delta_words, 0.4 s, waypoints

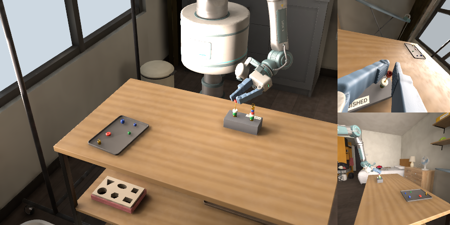R 229 860 1366, -78 41 -48, -56 -11 82, 13. Base. Camera 989, -2 56 83, 100 3 0

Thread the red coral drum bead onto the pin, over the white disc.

R down 10 away 1 close 3 B500500500
